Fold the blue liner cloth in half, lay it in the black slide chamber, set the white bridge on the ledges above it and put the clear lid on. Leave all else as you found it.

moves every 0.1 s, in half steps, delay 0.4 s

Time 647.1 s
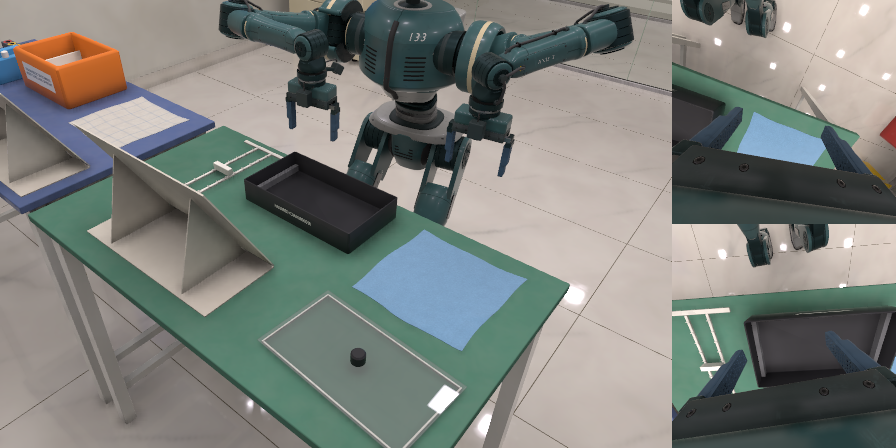C537 R489666563500600500585500448110e439614619 L579662518500600500586500448110e647597550

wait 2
L499500494498502502500
L500500486493504505500
L500500478487506506500
L499500471482510509500e512504510
L496498463478514510500e516506513
L496492455472518511500e520512514
L493490448467522513500e526516515
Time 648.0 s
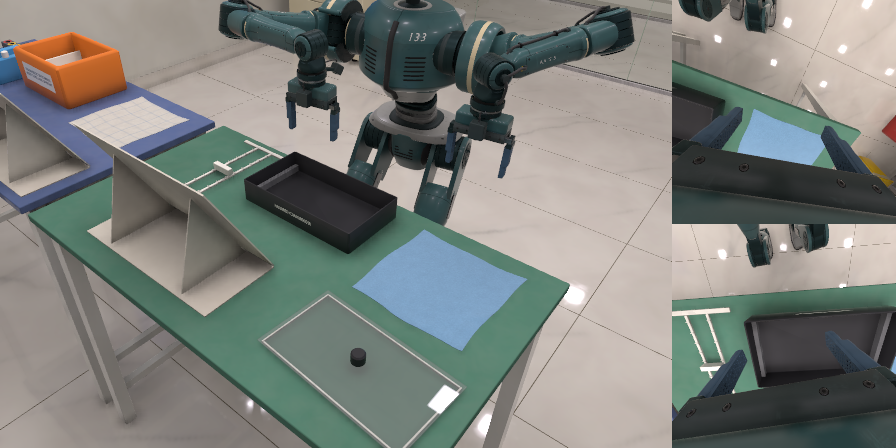C537 R489666563500600500585500448110e439614619 L579662517499600497585500447110e648598550

L491484446463526514500e526522515
L485478443457530515500e530530515
L481470442451534514500e530532517
L477462445447538513500e528534517
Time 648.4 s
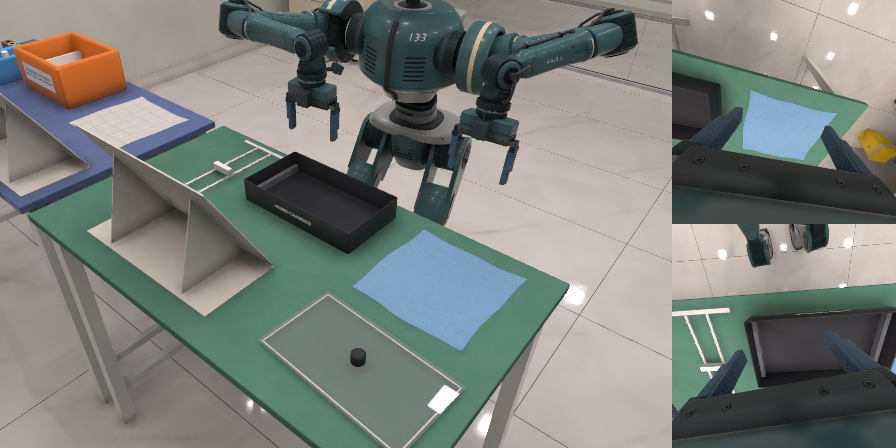C537 R489666563500600500585500448110e439614619 L579661507488597479578496438110e651600553

L470452452441540512500e528540515
L460442461436544509500e525546510
L452434474432548507500e521548508
L446424485426550506500e517552505
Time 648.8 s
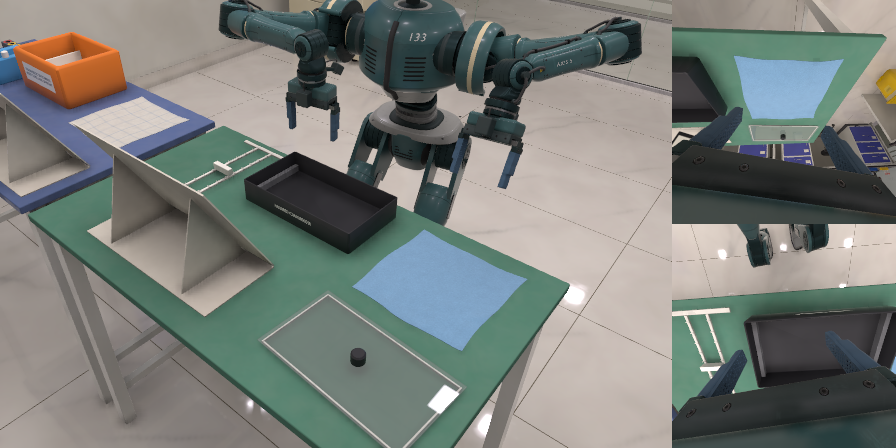C537 R489666563500600500585500448110e439614619 L576657496473586456565483426110e657605556

L448412495420546507500e513550504
L455404501420542507500e511542504
L460402511418540504500e506534501
L461410528419540500500e504532499
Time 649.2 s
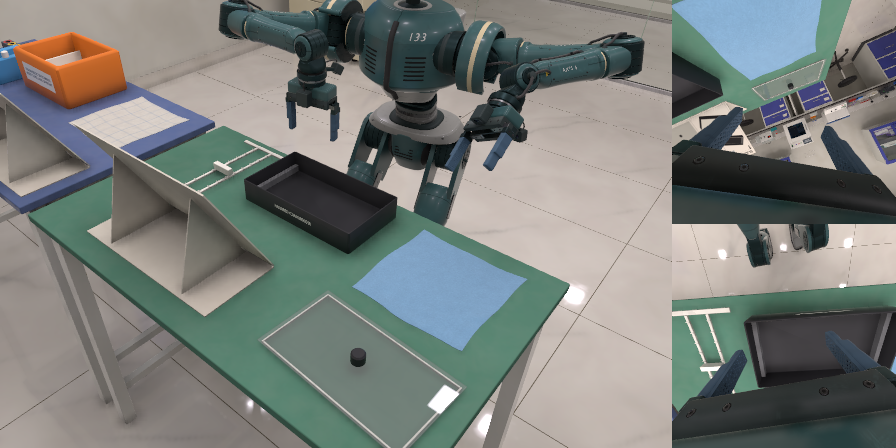C537 R489666563500600500585500448110e439614619 L568645488449557436541450423110e663614558

L459424550417542496500
L458440568414544492500
L457462584415546488500
L460486595418548484500
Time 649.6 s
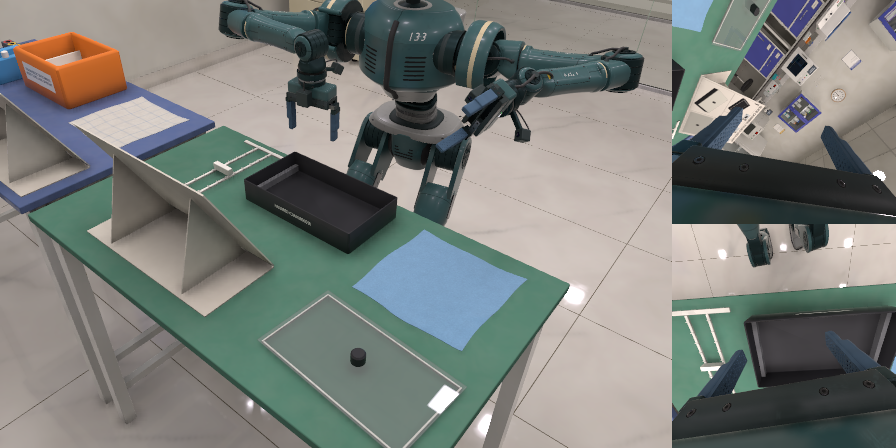C537 R489666563500600500585500448110e439614619 L558625488425514435522413456110e665623559

L465510602419550478500
L473536601419550474500e491522482
Re502496500 L480560596422550471500e489516484
L489580587424548467500e487514480
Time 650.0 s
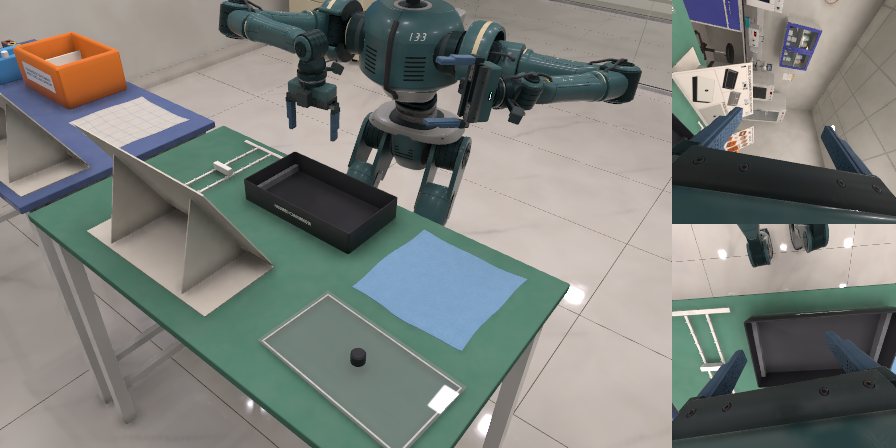C537 R489666563500600500585500448110e439614619 L548612505406486470509402518110e665629558

Re502502500 L500598581421552462500e485510479
L514608561428550459500e483506479
L526608539434546456500e484506477
L535610520441542455500e482502477
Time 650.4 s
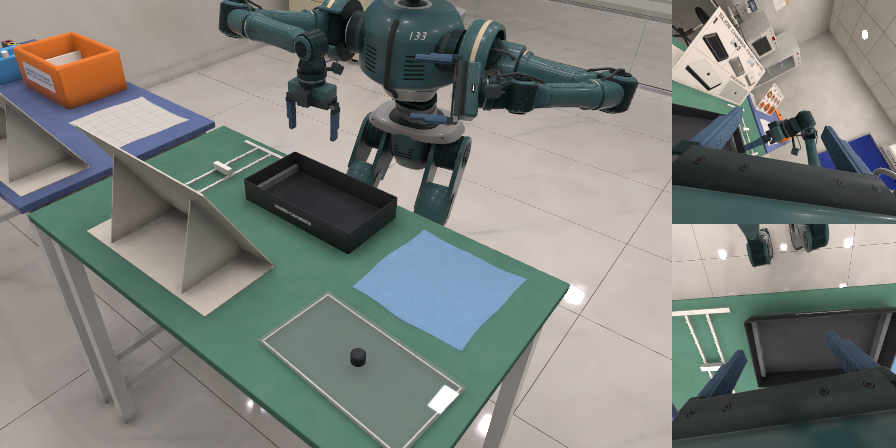C537 R489666563500600500585500448110e439613619 L543620525401499511508426567110e663633555

L544602503445540454500e485496479
L553592489447536453500e483494479
L559580475451532453500e485494481
L561568466457528454500e485494481
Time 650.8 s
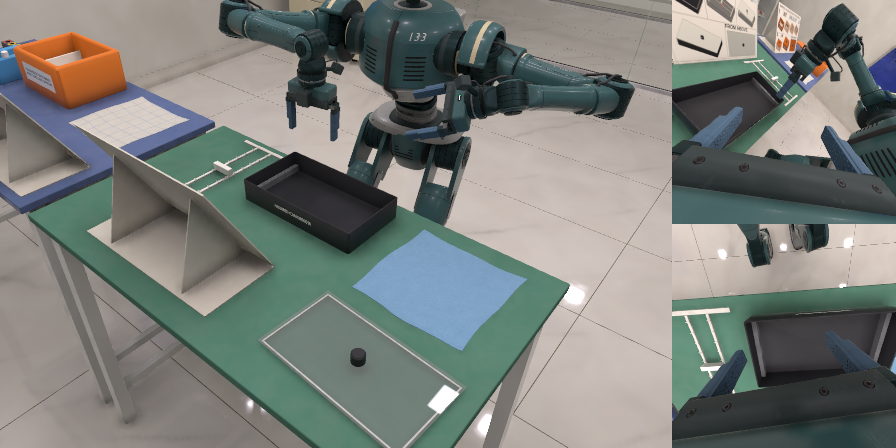C537 R489666563500600500585500448110e439613619 L547644537416541535521466592110e659635550

L562552460461524457500e489490484
L562540458465520457500e486492485
L558528459470516460500e488492486
Re500500500 L554518458474514463500e490488490
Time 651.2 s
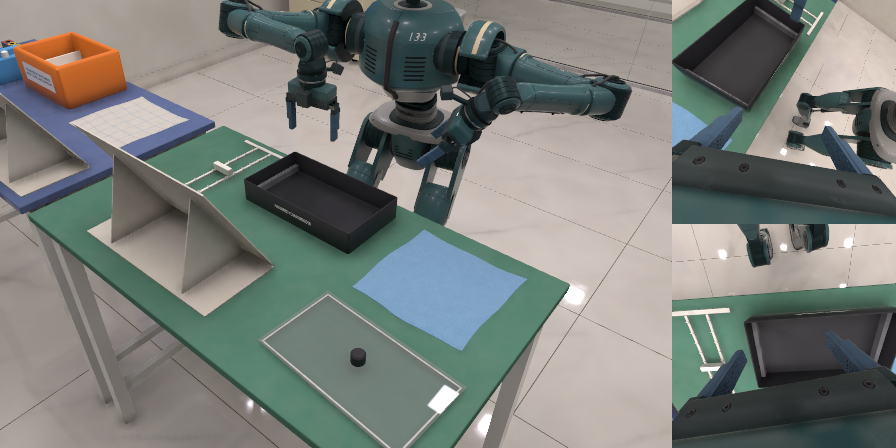C537 R489666563500600500585500448110e439613619 L559663534446578531539491592110e656634547

L547510463477510468500e491488492
L540504468482508473500e493492493
L533500473486506477500e497494495
L526500480489504484500e496494497
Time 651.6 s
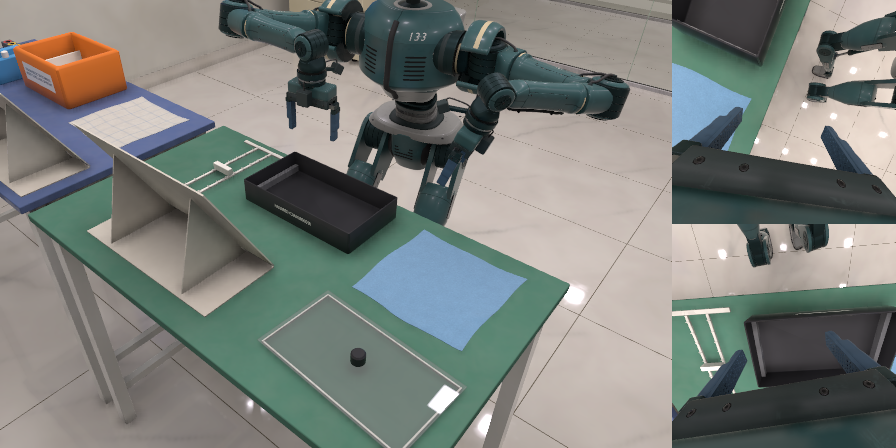C537 R489666563500600500585500448110e439613619 L570671526473595516549499587110e653632544

L518500487492502488500
L509500493495500493500
hold
hold
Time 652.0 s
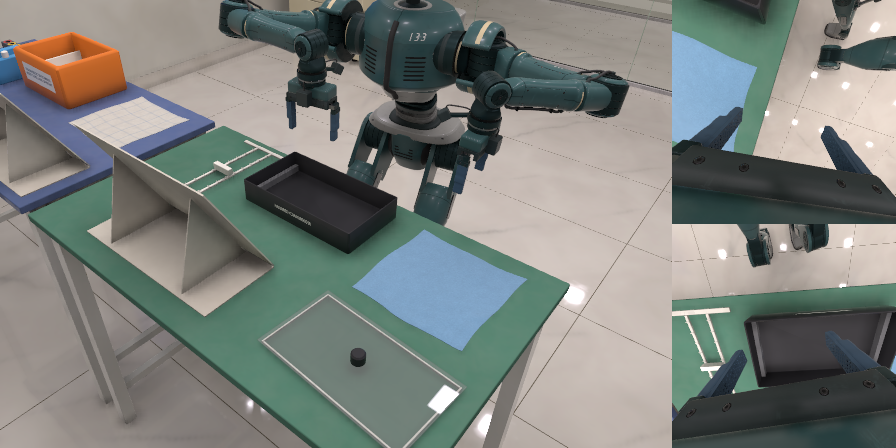C537 R489666563500600500585500448110e439613619 L580672519496600503555500583110e651630542

L500498500
B503503499
B507508497
L500502498 B512513494
B516518492
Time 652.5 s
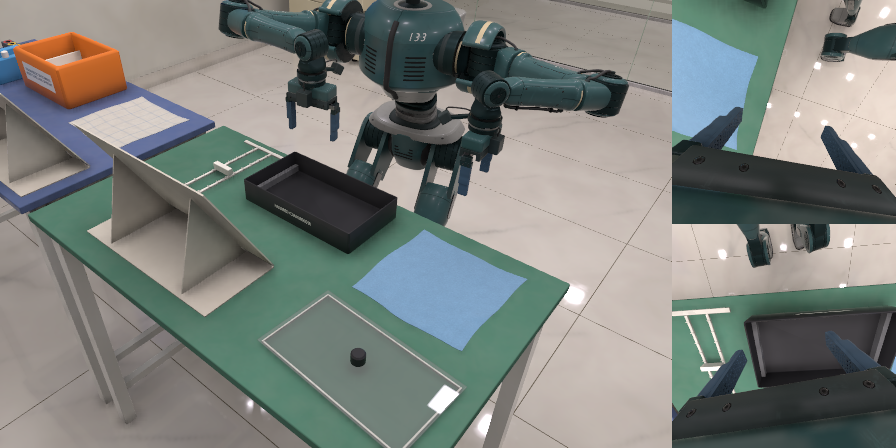C537 R489666563500600500585500448110e439613619 L582672517500600500556500583110e651630542

B520522490
B524526489
B528530487
B530532486
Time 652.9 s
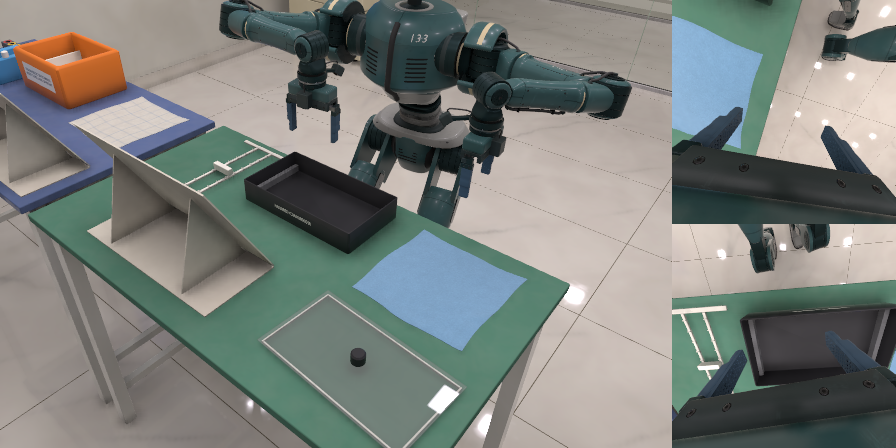C537 R489666560500600500585500447110e440613616 L582672513500600500557500583110e651630537

B531534485
B532536484
B533536484
B534536484
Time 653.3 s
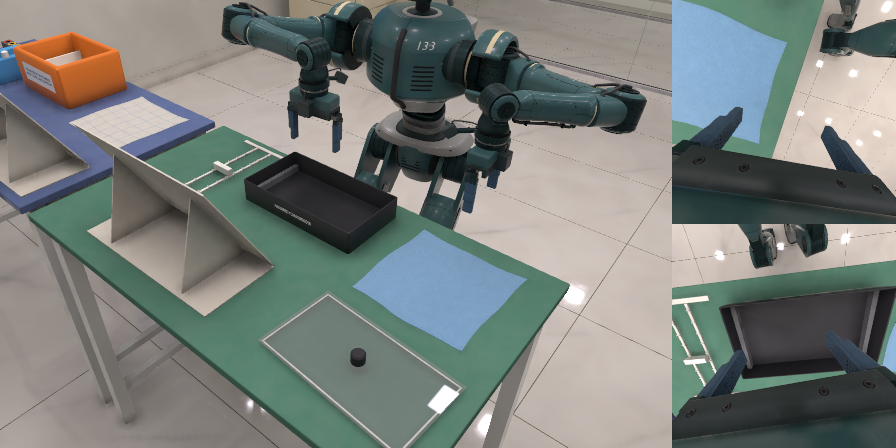C537 R490666549500600500583500445110e443613606 L582672501500600500559500581110e652630520

B532535485
B530533485
B528531486
B526528488
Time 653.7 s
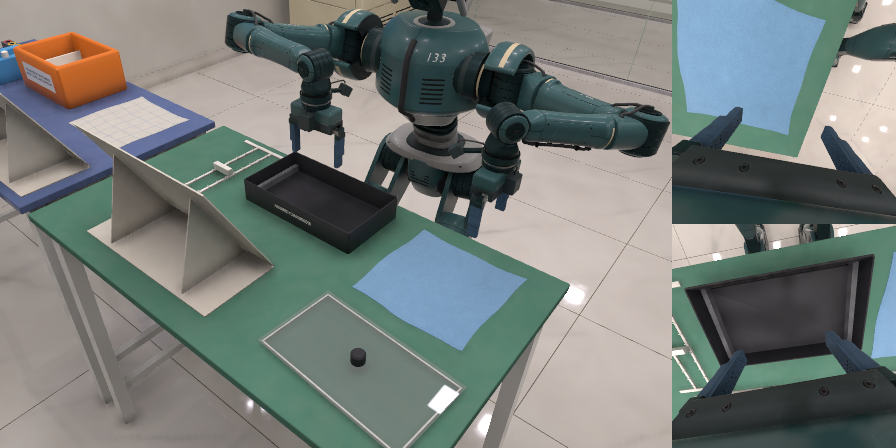C537 R492666531500600500580500440110e448613591 L581672477500600500563500578110e651630495

B523524490
B519520491
B514516493
B509511495
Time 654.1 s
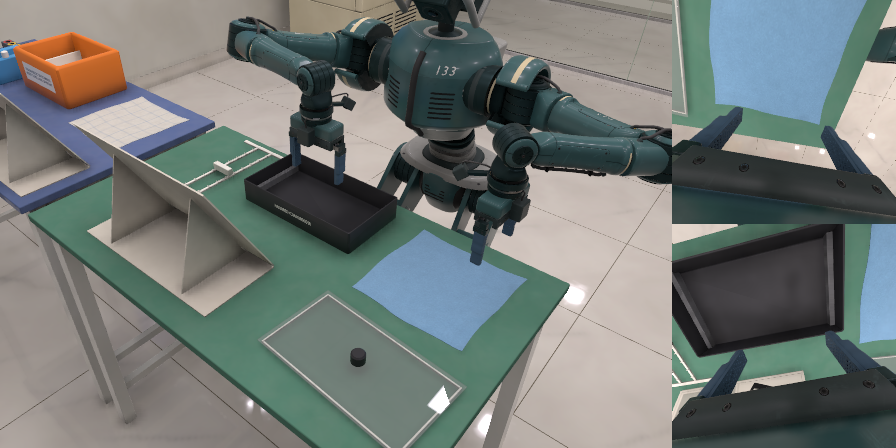C537 R492666515500600500577500437110e451613577 L579672457500600500566500575110e650630472

B505505498
hold
hold
hold
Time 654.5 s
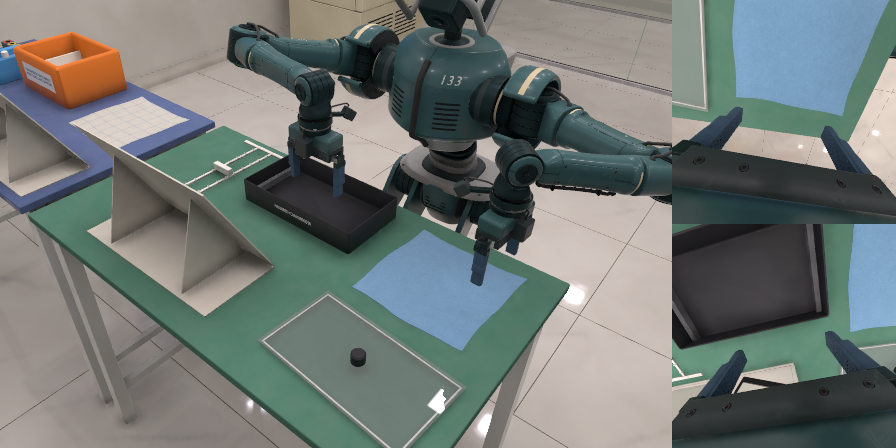C537 R492666504500600500576500435110e453613568 L577672444500600500568500573110e649630457

hold
hold
hold
R513504494500514500460 L500504500500500500460
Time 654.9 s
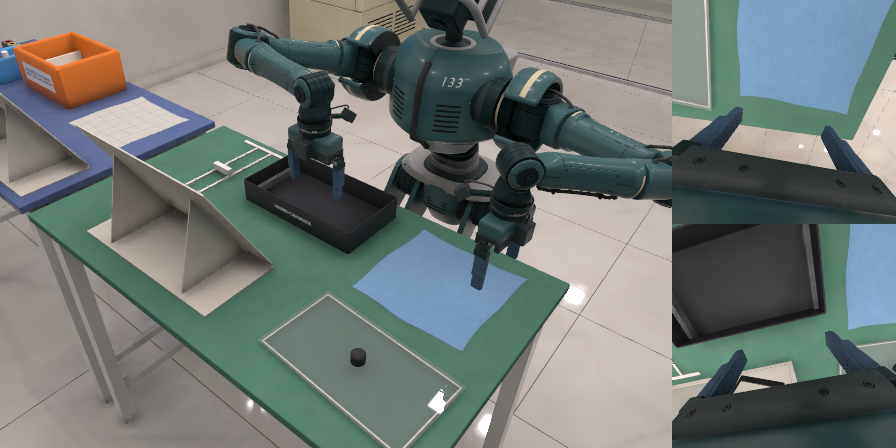C537 R492666503500600500575500434110e453613566 L576672443500600500569500573110e648630455

R527510486500528500460 L500506500500500500460
R533514483500534500460 L500508500500500500460
R533514483500534500460 L498508500500500500460
R535512484500536500462 L498510500500500500460
R536512482500536500500 L500510500500500500468
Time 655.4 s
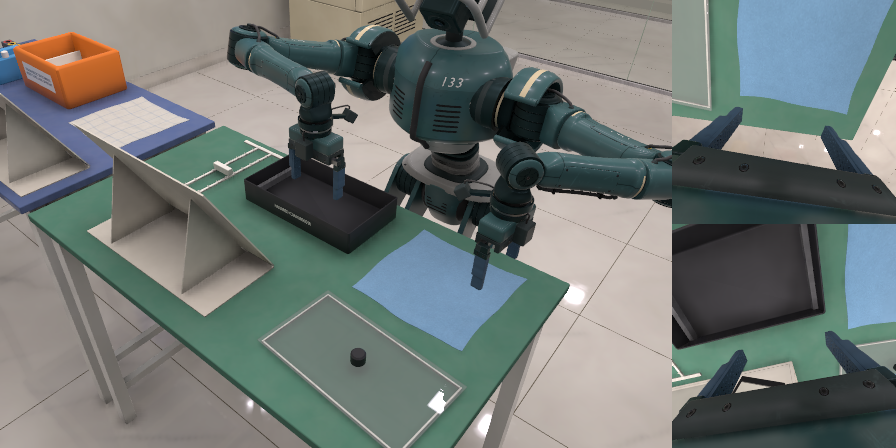C537 R493666502500600500573500431106e453613565 L576672443500600500569500573110e649630455

R536514482500536500500 L500510500
R535514484500536500500 L498510500
R535514484498536500500 L498510500
R534512481498536500500 L500510500
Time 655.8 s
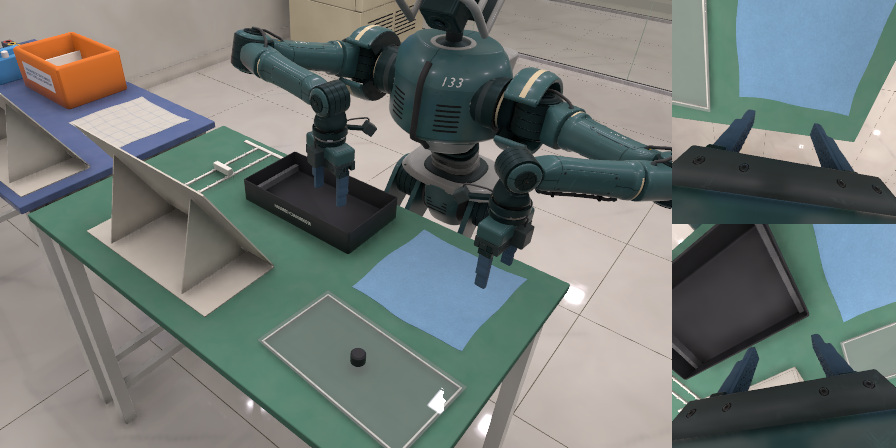C537 R500669499500600500552500415070e457613559 L576674442500600500569500573074e648630455

R534512481500538500500 L500510502
R536514482500538498500e525494472 L498510502
R536514482500536498500 L498508500
R535512484500536500500 L498508500
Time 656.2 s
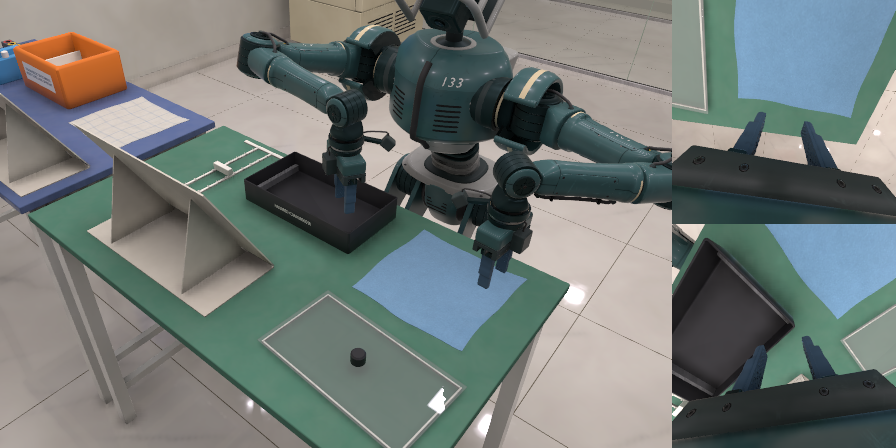C537 R508672495499600500527500404050e461613552 L576676442500600500569500573051e649631455

R535514484500536500500 L500510500
R534514481498536500500 L500508500
R536512482498536500500 L500508500
R535512484500536500500 L498508500
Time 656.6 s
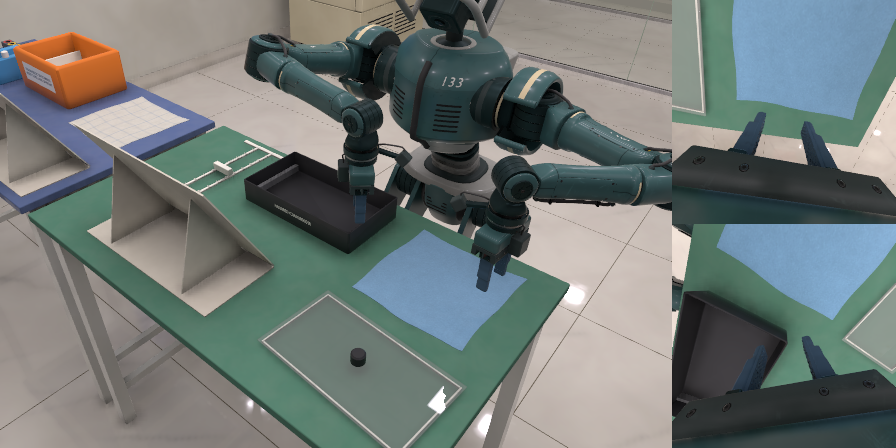C537 R515674491500600500502500400050e466612546 L576678443500600500569500573051e648631455

R535514484500536500500 L498506500
R536514482500536500500 L500506500
R534512481500536500500 L500506500
R533512483500536500500 L500506500
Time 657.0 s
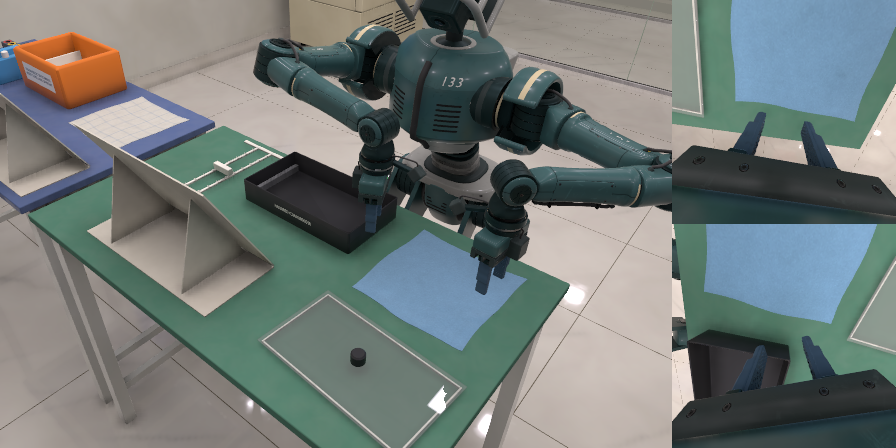C537 R523678486500600500471500404050e472613540 L576680442500600500569500573051e649631455

R531512485498532500500 L498506500
R526510488498526500500 L500506500
R514506492500514500500
R505502497 L500500500
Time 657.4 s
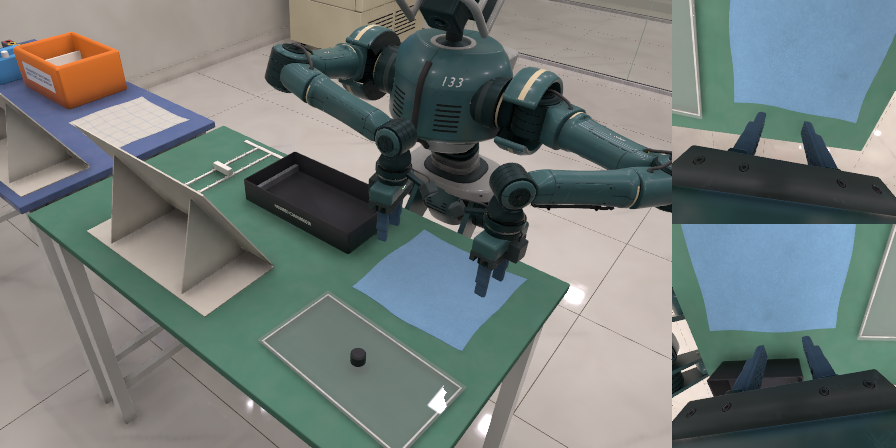C537 R531681482500600500446500416050e479613535 L576681442500600500569500573051e648632455

hold
hold
hold
R502530511500496500500 L508528515502498500500
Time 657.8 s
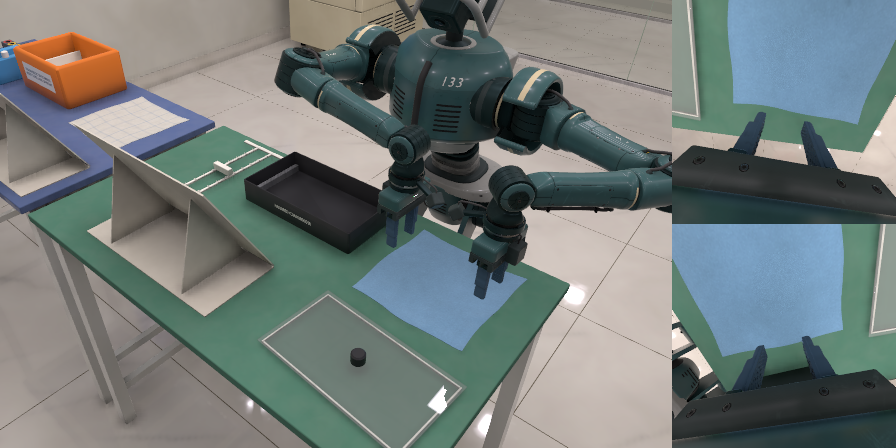C537 R536683480500600500431500427050e484614531 L576683442500600500569500573051e648632455

R507560521500494500500 L517558531502494500500
R508574524500494498500 L519574534502492500500
R507570519500494498500 L516570527500494500500
R502558511 L509558518500496500500
R501538504500498500500 L503540507
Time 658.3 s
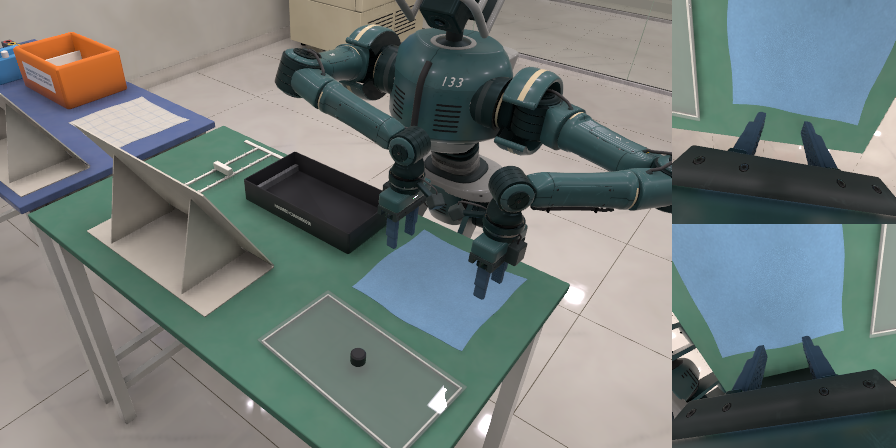C537 R536683480500600500432500427050e483615531 L575683443500600500569500573051e649632456

R500520502 L500522502
R500506500 L500508500
hold
hold
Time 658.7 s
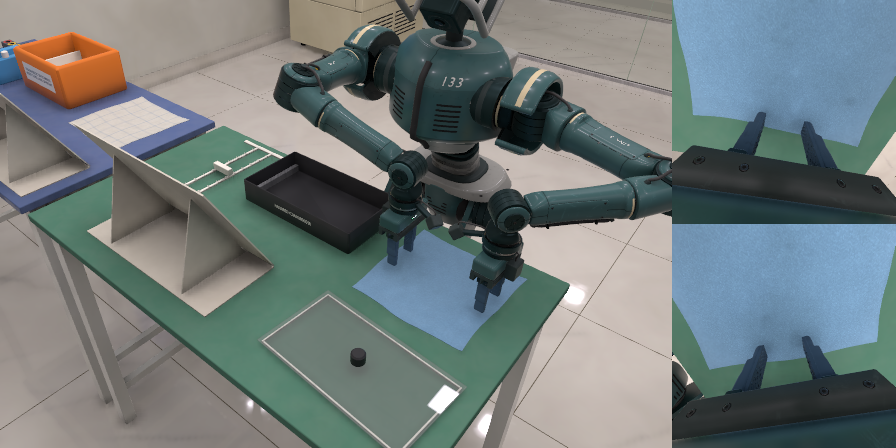C537 R538700485501600500435501424050e482622530 L579699449501600500565500576051e652635458

R500504500
R500506500 L500504500
hold
L500506500
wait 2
R500506500500500500492 L500506500502500500492
hold
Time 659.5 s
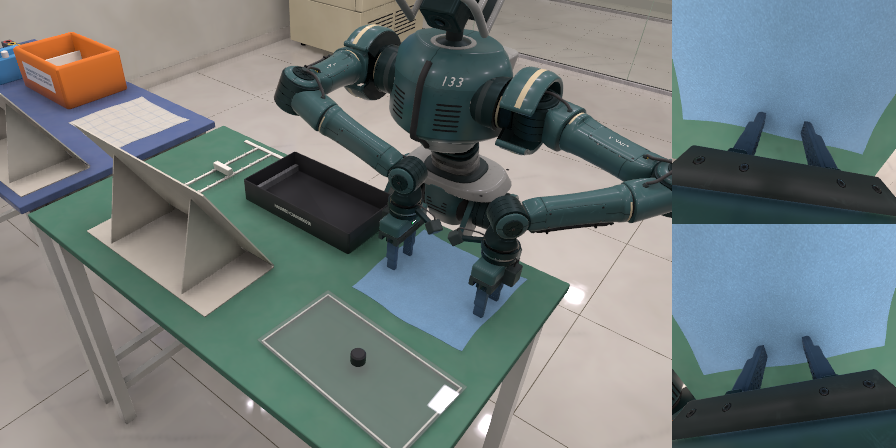C537 R538702485500600500435500424050e483623530 L579702450501600500565500576051e652636458

L500506500500500500492
R500506498502500500492 L500506500500500500492
L500506500500500500492
R500506500500500498492 L500506498502500500492
L500506498502500500492
R500506502500500500492 L500506500500500500492
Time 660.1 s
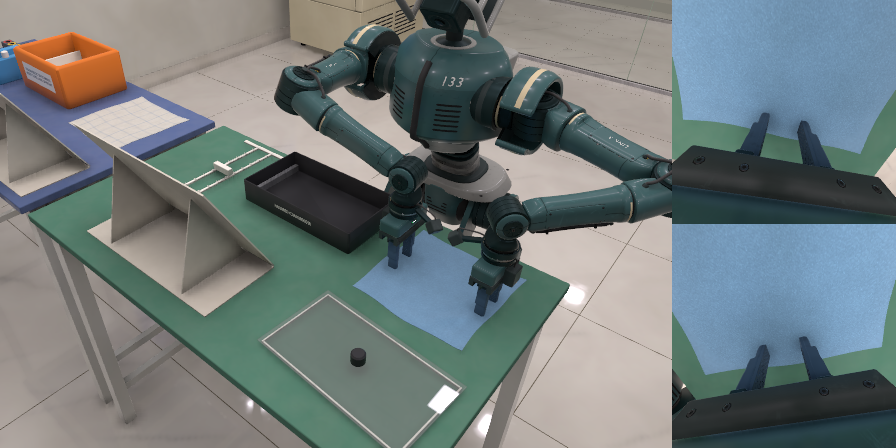C537 R538702485500600500435500424043e483623530 L579702450501600501565499576041e652636458

L502506500500500498492
R500506500502500500492 L502508500500500498492
R500506500 L502508500500500498492
R500506500500500500493 L502506500502500500493
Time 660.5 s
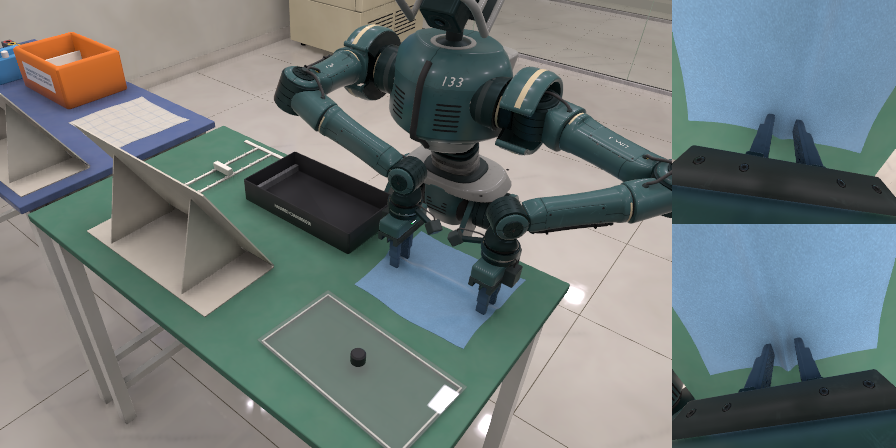C537 R538702485500600500435500424029e483624530 L579702449500600501565499576027e652636458

L502506500502500500494
R500508502500500500497
L502508500500500498497
R498508500502500498497
